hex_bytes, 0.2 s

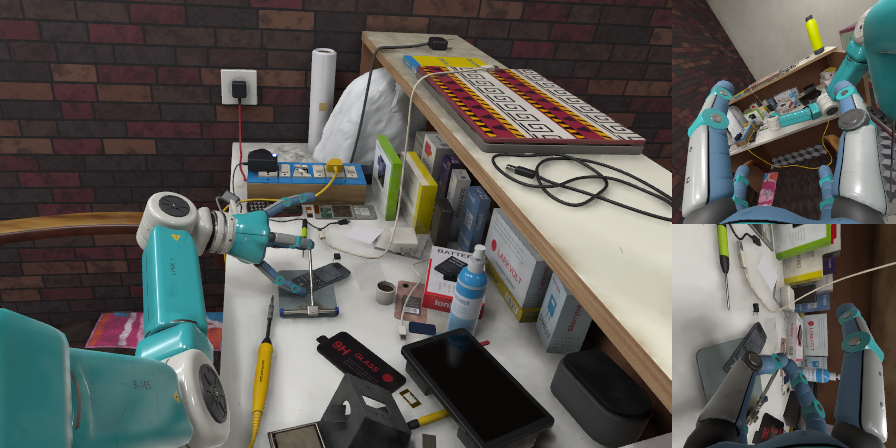R -18 456 705, 87 33 37, 49 -53 -69, 0, tips 0 -4 120, 75 0 122, 0 7 122, -73 0 123. L -566 182 393, 97 7 22, 23 -31 -92, 126, tips 0 73 123, 73 0 123, 0 -73 123, -73 0 123. Camera 528, 3 51 86, 100 -7 0

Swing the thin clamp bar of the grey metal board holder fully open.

7EE80480F8108457F2FFF800800800800800800800800800800800800800800800800800800000800800800800800800800800800800800800
